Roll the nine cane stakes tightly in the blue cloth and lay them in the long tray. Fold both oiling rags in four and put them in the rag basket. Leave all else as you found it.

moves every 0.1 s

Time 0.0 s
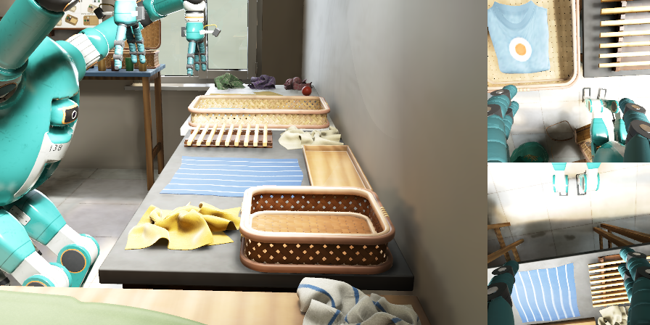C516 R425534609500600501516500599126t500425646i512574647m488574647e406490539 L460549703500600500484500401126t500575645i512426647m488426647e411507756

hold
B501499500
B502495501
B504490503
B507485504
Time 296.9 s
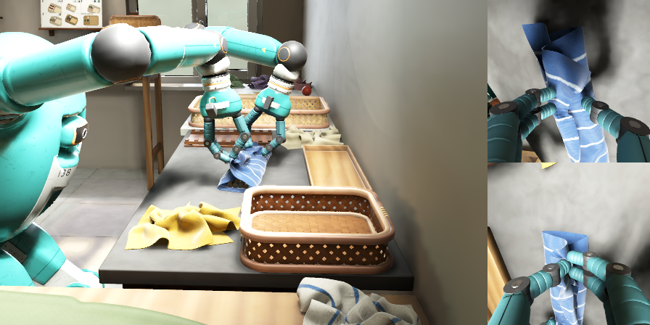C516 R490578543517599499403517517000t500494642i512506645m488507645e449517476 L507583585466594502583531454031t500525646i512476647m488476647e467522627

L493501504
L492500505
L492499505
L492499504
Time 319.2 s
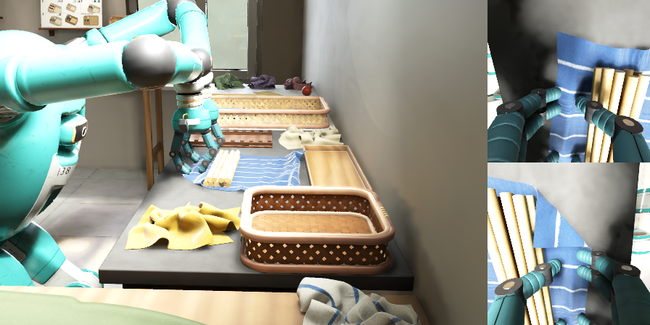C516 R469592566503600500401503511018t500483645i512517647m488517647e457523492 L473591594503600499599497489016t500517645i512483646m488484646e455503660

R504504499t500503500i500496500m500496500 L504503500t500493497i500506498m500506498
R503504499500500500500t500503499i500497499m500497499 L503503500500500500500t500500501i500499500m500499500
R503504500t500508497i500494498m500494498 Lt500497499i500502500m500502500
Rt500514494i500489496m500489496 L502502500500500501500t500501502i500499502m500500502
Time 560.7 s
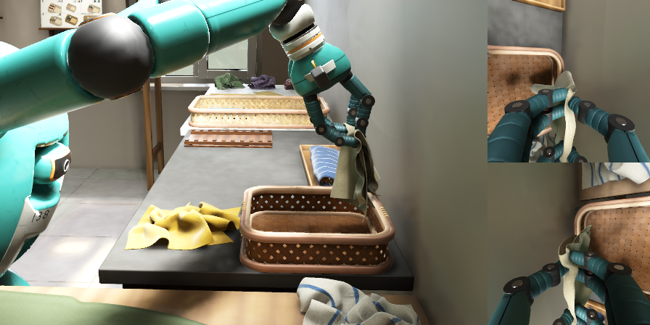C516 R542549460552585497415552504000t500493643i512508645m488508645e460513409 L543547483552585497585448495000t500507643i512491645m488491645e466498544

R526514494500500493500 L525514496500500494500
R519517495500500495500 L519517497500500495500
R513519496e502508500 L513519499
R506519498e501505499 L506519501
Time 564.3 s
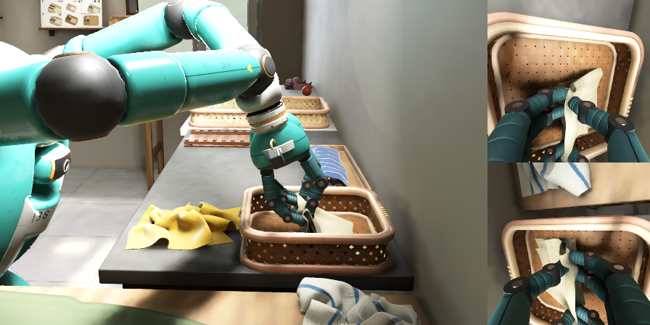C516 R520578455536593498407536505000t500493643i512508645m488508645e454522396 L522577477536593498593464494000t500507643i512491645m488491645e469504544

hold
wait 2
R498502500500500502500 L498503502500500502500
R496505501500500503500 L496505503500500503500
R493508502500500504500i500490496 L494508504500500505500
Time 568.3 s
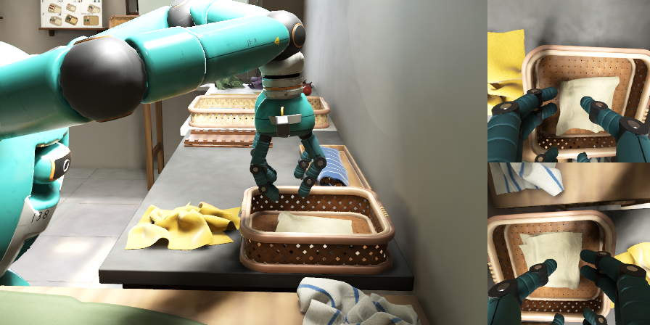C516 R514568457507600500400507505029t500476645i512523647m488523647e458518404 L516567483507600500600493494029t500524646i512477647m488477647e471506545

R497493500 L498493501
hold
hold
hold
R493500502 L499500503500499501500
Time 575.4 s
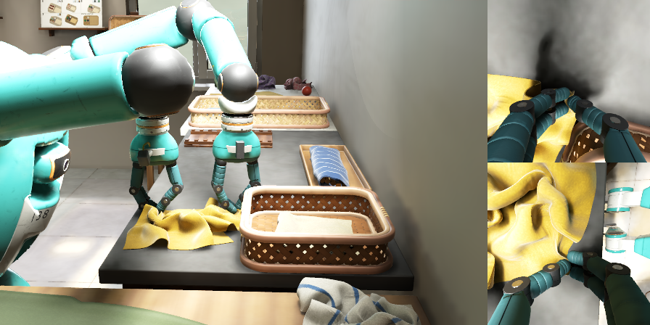C516 R455593503500600501400500505000t500494643i512506645m488507645e469522430 L494591505498600499598502517000t500507647i512493647m488493648e472507570

Lt500498499i500506500m500502499
Rm500490496 Lt500492496i500505498m500507497
Lt500485493i500510495m500513495
Lt500479489i500514492m500517492
Rt500511495 Lt500478489i500515493m500518492
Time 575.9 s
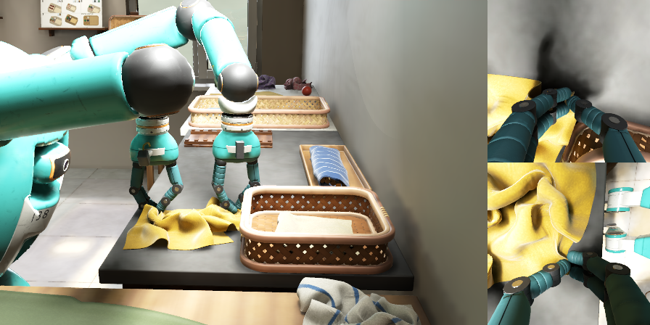C516 R455593503500600501400500505000t500494643i512506645m488507645e469522430 L494591505497600499598503517000t500505646i512495647m488494648e472507570

Lt500479489i500515493
Lm500517492
R500501500 L500503501
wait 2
Ri500490496m500489496 L500502500
hold
Rt500511494
Rt500512494m500489495
hold
R501501500 L500502501
R501499500 L500500501
R500497500 L500499501
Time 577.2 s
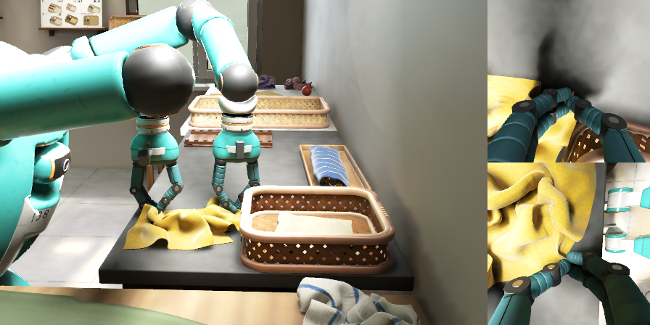C516 R455592503500600501400500505000t500494643i512506645m488506646e469522430 L494591505497600499598503517000t500505646i512495647m488494648e472506571

R500495501 L500496502
R500493502 L499493502500501500500
R501491504i500490496 L500491502
R501489505 L501489503500502499500
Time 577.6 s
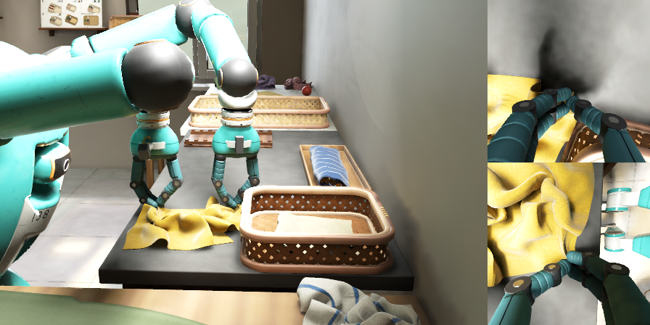C516 R455589504500600501400500505000t500495643i512506645m488505645e469520431 L494588506497600500599503516000t500505646i512495647m488494648e471505572

R501487506 L501486505500504498500
R500486506 L501486505501504498500
R500488506 L501489503501503499500
R500492504 L501493502500502499500
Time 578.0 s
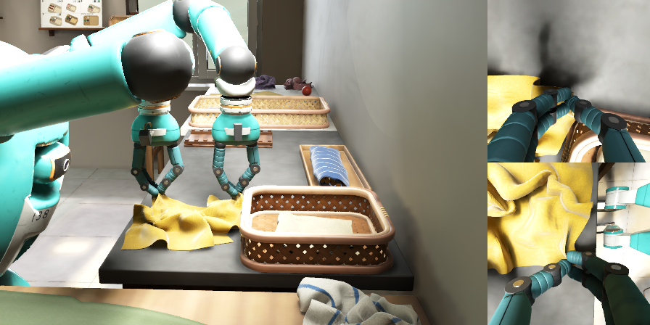C516 R456584506500600501400500505000t500495643i512505645m488505645e469517433 L494583508500600500599500511000t500505646i512495647m488494648e470502574

L501496501
hold
hold
R501496502 L501496502500501500500
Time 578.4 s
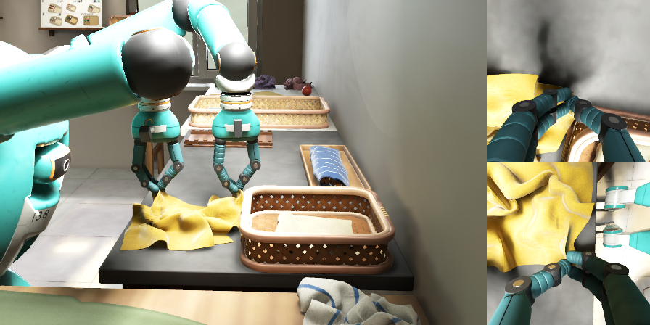C516 R456583507500600500400500505000t500495643i512505645m488505645e469517433 L494582508500600500599500510000t500505646i512495647m488494648e469502574

R501491506 L503491504500502500500
R502483510 L505484506500503500500
R502478513 L506478509500503500500
R503474515e496483514 L507474510500504500500
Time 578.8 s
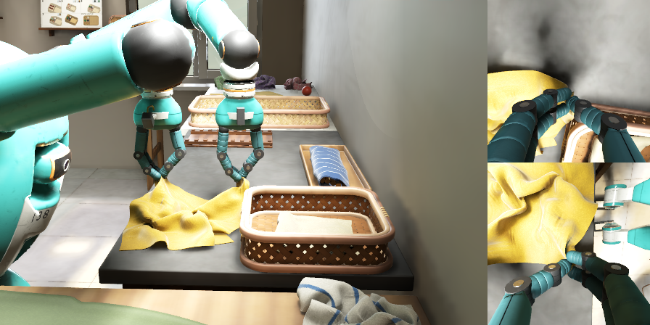C516 R457576511500600500400500505000t500495643i512505645m488505645e468514437 L496575510500600500600500507000t500505646i512495647m488494648e468500577

R503473517 L508473511500504500500
R503470518 L509470513501504500500
R503469518 L509469516501504500500
R503467519 L510467517500503500500e491489509
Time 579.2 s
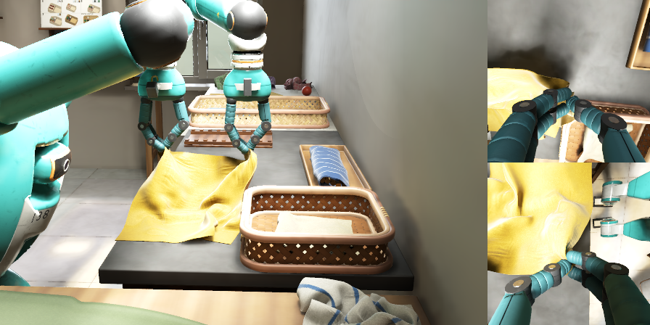C516 R458563518500600500400500505000t500495643i512505645m488505645e466507444 L500562516500600500600500500000t500505646i512496647m488494648e465497581

R503467519 L510467519500503501500e490489509
R504466519 L510467520500503500500
R504467520 L510467520500503500500
R504468521e489483522 L510467520
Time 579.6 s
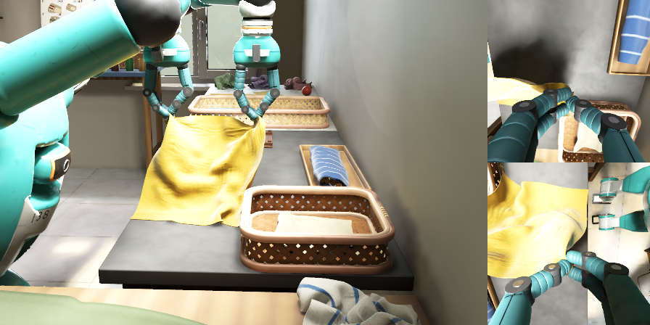C516 R460550526500600500400500505000t500495643i512505645m488505645e463500453 L504549523500600500600500496000t500505646i512496647m488494648e461493585

R503469520e488483522 L509469520501501500500
R503471520e488486523 L508471520
R503472521 L507472520
R503473522 L507474521
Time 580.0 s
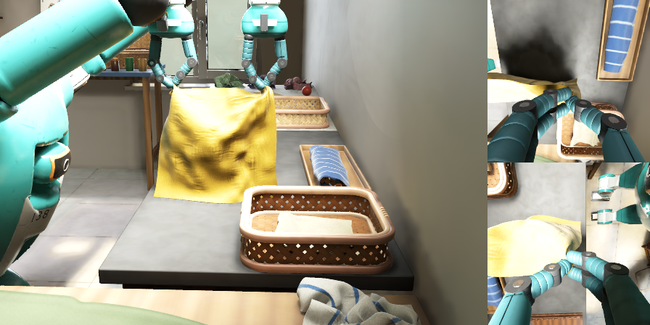C516 R462537535500600500400500505000t500495643i512505645m488505645e458494464 L508536532500600500600500495000t500505646i512496647m488494648e459490587

R503474522 L507474522
R503477521 L506477521
R502480520 L506480520
R502484520 L505484520
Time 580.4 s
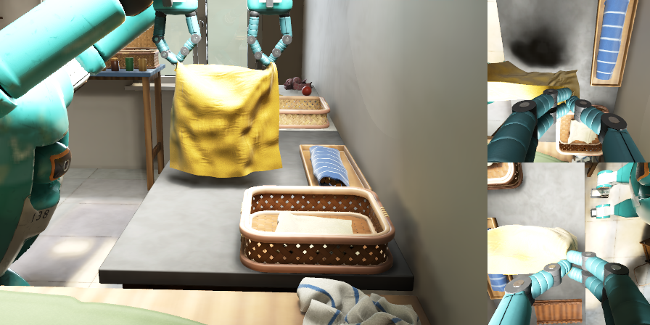C516 R463525545500600500400500505000t500495643i512505645m488505645e451491476 L511524543500600500600500495000t500505646i512496647m488494648e457488588

R501487520 L503487520
R501489519 L502489519
R501491517 L502491517
R500494513 L502494512
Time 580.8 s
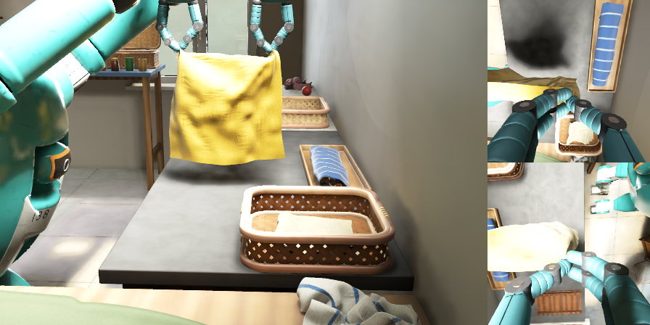C516 R464520553500600500400500505000t500495643i512505645m488505645e443490488 L512519550500600500600500495000t500505646i512496647m488494648e456488590

R500496508 L501496508
hold
R501499501
hold
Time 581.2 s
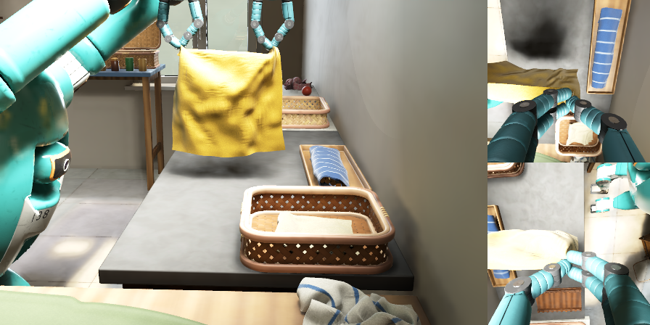C516 R464519556500600500400500505000t500495643i512505645m488505645e440491492 L513518553500600500600500495000t500505646i512496647m488494648e455488591

hold
hold
hold
hold
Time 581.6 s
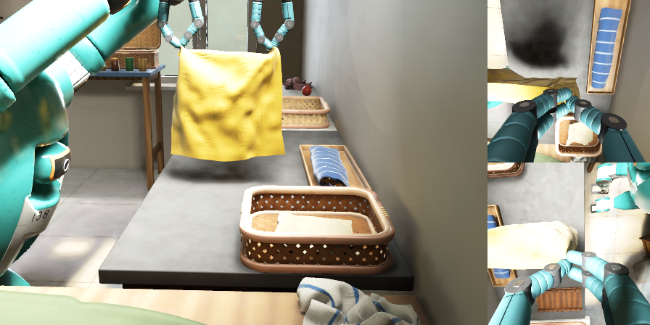C516 R464519556500600500400500505000t500495643i512505645m488505645e440491492 L513518553500600500600500495000t500505646i512496647m488494648e455488591

hold
hold
hold
hold
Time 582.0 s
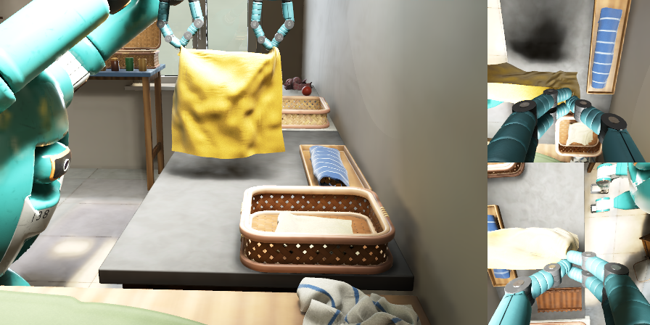C516 R464519556500600500400500505000t500495643i512505645m488505645e440491492 L513518553500600500600500495000t500505646i512496647m488494648e455488591

hold
hold
hold
hold
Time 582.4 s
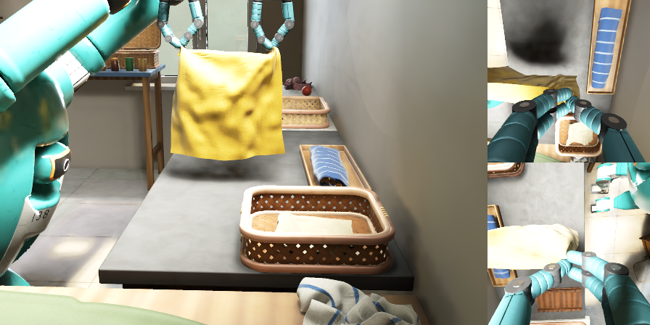C516 R464519556500600500400500505000t500495643i512505645m488505645e440491492 L513518553500600500600500495000t500505646i512496647m488494648e455488591

hold
hold
hold
hold
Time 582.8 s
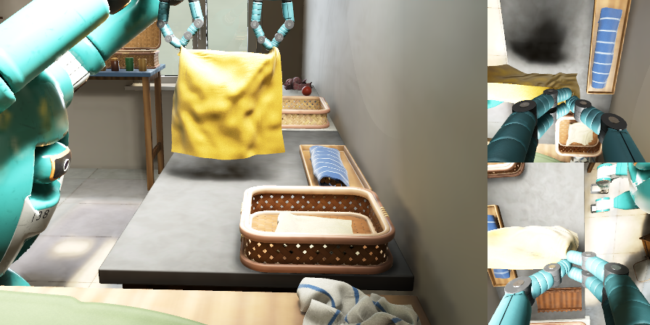C516 R464519556500600500400500505000t500495643i512505645m488505645e440491492 L513518553500600500600500495000t500505646i512496647m488494648e455488591

hold
hold
hold
hold
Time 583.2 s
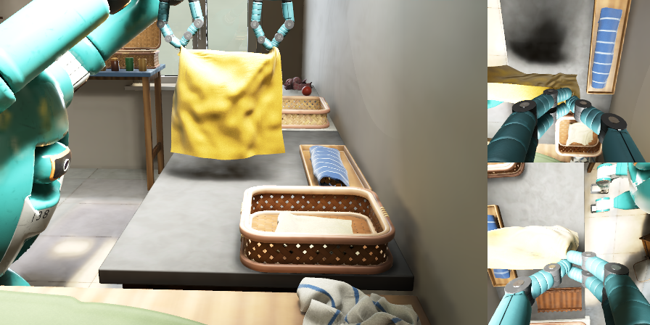C516 R464519556500600500400500505000t500495643i512505645m488505645e440491492 L513518553500600500600500495000t500505646i512496647m488494648e455488591

hold
hold
hold
hold
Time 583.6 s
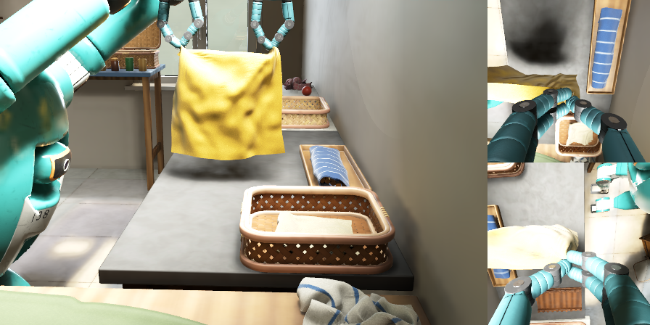C516 R464519556500600500400500505000t500495643i512505645m488505645e440491492 L513518553500600500600500495000t500505646i512496647m488494648e455488591

hold
hold
hold
R500504500 L500503501
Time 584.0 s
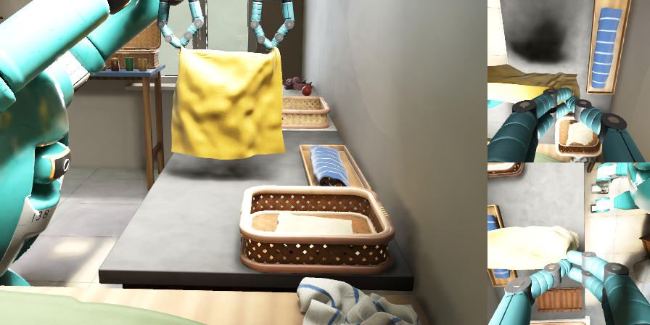C516 R464519556500600500400500505000t500495643i512505645m488505645e440491492 L513518553500600500600500495000t500505646i512496647m488494648e455488591

R500508500 L500507501
R500513501 L501513501
R500517501e509503492 L501518500
R500520499 L500521499
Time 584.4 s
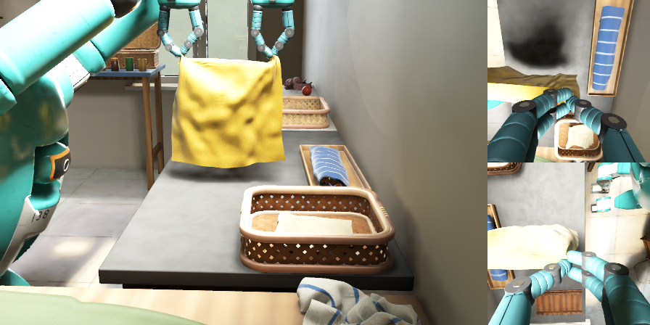C516 R464524556500600500400500505000t500495643i512505645m488505645e444492489 L513523553500600500600500495000t500505646i512496647m488494648e456490593

R500521497 L500521498e499504507
R500521494 L500521494
R500520490 L499520490
R501519484 L499518485
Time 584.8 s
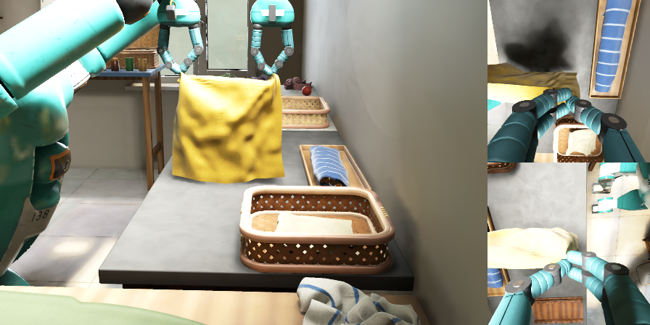C516 R464533554500600500400500505000t500495643i512505645m488505645e450495483 L513533551500600501600500495000t500505646i512496647m488494648e456492595

R500517480 L499516480
R499516478 L499517477
R499517477e514503473 L499517476
R500518477 L499518476
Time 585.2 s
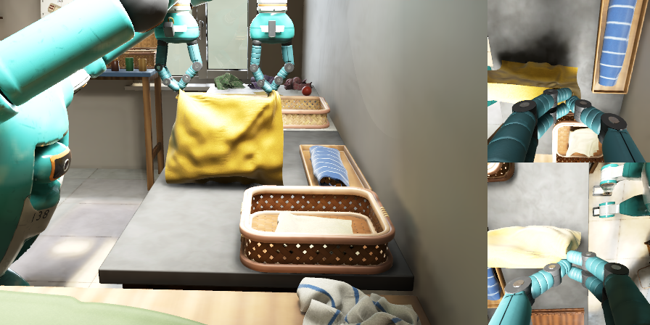C516 R463541544500600501400500505000t500495643i512505645m488505645e457497471 L512540541500600501600500495000t500505646i512496647m488494648e459493591

R500519477 L499519477499500500500
R499519477 L499519477
R499519478 L499519478
R499519478 L499520478
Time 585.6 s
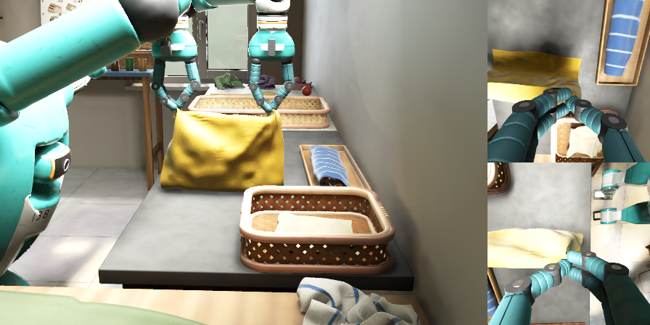C516 R463549534500600501400500505000t500495643i512505645m488505645e463501460 L512548531500600500600500495000t500505646i512496647m488494648e463495587

R499520479e507507478 L499520479
R500520480e505506480 L499519480e506503487
R500519481 L499519481
R499518482 L499518482
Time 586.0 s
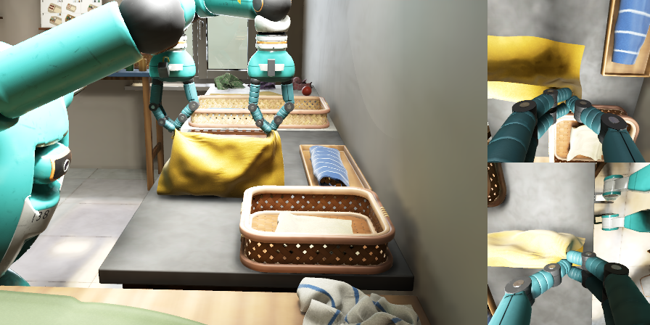C516 R462558525500600500400500505000t500495643i512505645m488505645e465504450 L511557522500600500600500495000t500505646i512496647m488494648e466497581

R499518484 L499518484
R500513488 L500513488
R500508492 L500509492
R500504496
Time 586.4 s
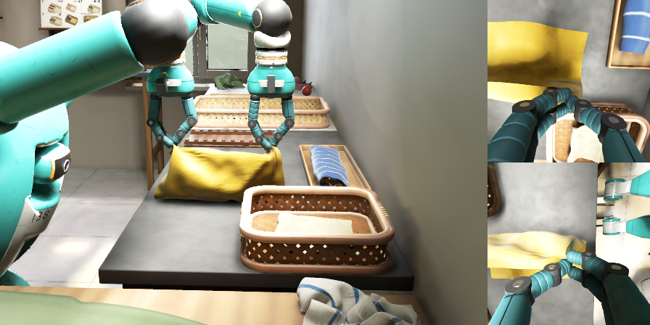C516 R462564519500600500400500505000t500495643i512505645m488505645e467507445 L511563517500600500600500495000t500505646i512496647m488494648e468500577

hold
hold
hold
hold
hold
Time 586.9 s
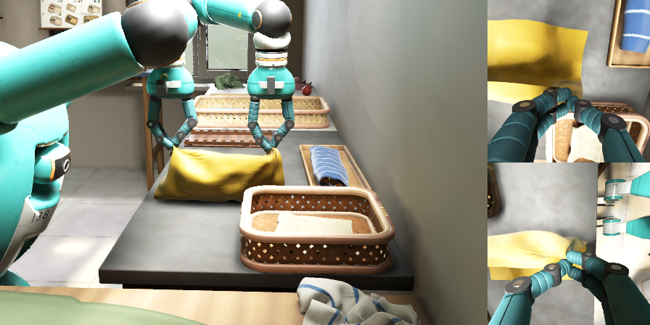C516 R462564519500600500400500505000t500495643i512505645m488505645e467508444 L511563516500600500600500495000t500505646i512496647m488494648e468500577

R500501504 L500501504
R500502509 L500503508
R501505515 L501505515
R501507519 L501507520
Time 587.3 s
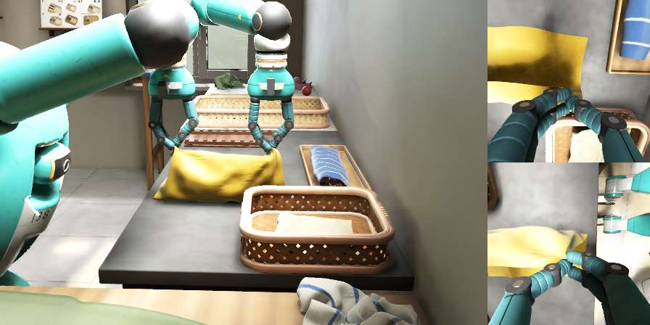C516 R462566524500600500400500505000t500495643i512505645m488505645e467508448 L511565521500600500600500495000t500505646i512496647m488494648e467500580

R501510521e499502521 L501510521
R501513522 L501513521
R501515522 L501514520
R501516521 L501516519
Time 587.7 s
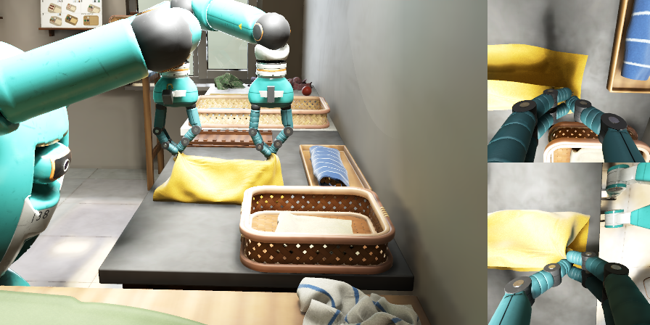C516 R463572534500600500400500505000t500495643i512505645m488505645e467511458 L512570530500600500600500495000t500505646i512496647m488494648e466503587

R501517519 L501518517
R501518517 L501518515
R501518515 L501517513
R501517513 L500517511e499504506
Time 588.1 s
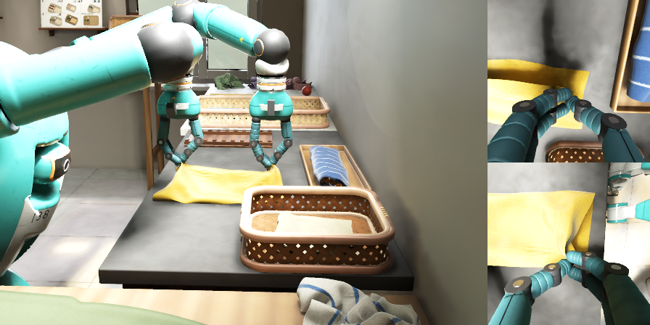C516 R463578540500600500400500505000t500495643i512505645m488505645e467516465 L512577536500600500600500495000t500505646i512496647m488494648e466506592

R500516510 L500516509
R500515508 L500515507
R500511506 L500512505
R501508504 L501508504
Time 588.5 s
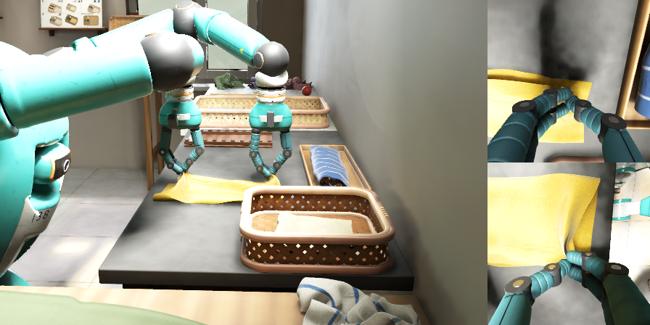C516 R464585544500600500400500505000t500495643i512505645m488505645e467520469 L512584539500600500600500495000t500505646i512496647m488494648e466508594

L500503502
hold
L500500500
hold
hold
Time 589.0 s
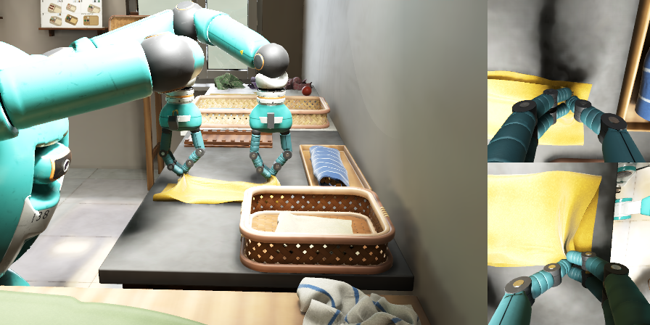C516 R464586544500600501400500505000t500495643i512505645m488505645e467520470 L512585540500600500600500495000t500505646i512496647m488494648e466509595

R500502500e499497502 L500502500
R499505501 L500504501
R499507501 L500507502
R500509501 L501510503
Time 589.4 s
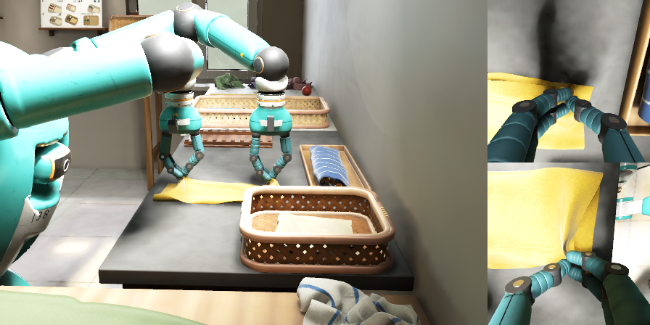C516 R463588545500600500400500505000t500495643i512505645m488505645e466520470 L512587540500600500600500495000t500505646i512496647m488494648e466509595

R500509501 L501510503
R500508501 L501508502t500480489i500514493
R499505500t500507497i500494497m500494497 L501505501t500486492i500509495m500512494
R498503500t500498501i500502500m500502500 L502503501t500495497i500503498m500505497
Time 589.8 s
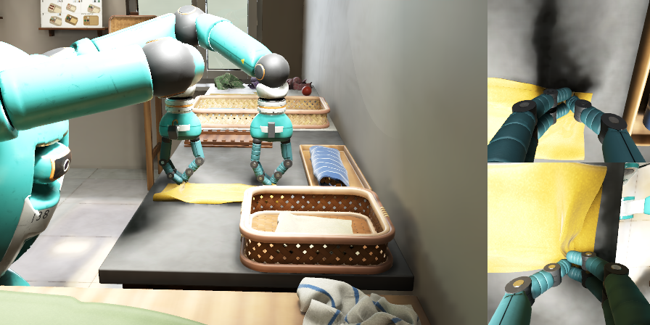C516 R463591545500600501400500505000t500495643i512505645m488505645e467522471 L513590541500600500600500495000t500505646i512495647m488494648e466511595

R497501500t500493502i500506501m500507501 L503501500t500507499i500493500m500494499
R496500500t500491502i500508501m500508501 L503500500t500503499i500497500m500499499
R497499500t500490502i500508501m500509501 L503500500t500511499i500490500m500491499
R497500500t500494501m500505501 L503500500t500505500i500496500m500496500
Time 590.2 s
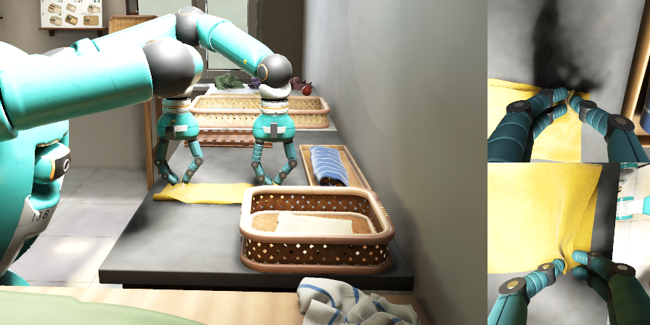C516 R462591545500600501400500505009t500486645i512512646m488513646e467522471 L514590541500600500600500495002t500510645i512491647m488491647e467512595

R497500500t500496500i500504500m500504500 L503500499t500508500i500492500m500492500
R497500501t500496500i500504500m500504500 L503500499t500504500i500496500m500496500
R497500501i500504500m500504500 L503500500t500506500i500494500m500494500
R497500500t500496500i500504500m500504500 L503500500
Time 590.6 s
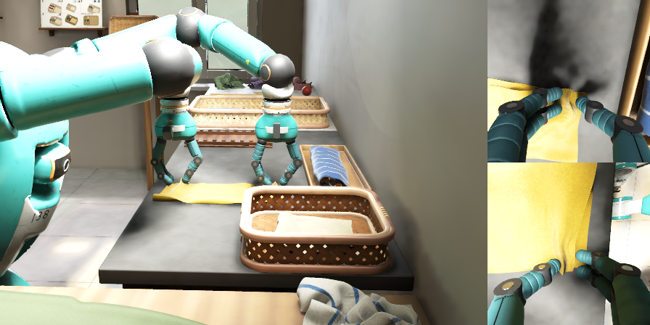C516 R460591545500600500400500505020t500481645i512518646m488518647e467522471 L516590541500600500600500495018t500519645i512483647m488483646e467512594

R497500500 L503500500t500504500i500496500m500496500
Lt500502500
R499500500
hold
hold
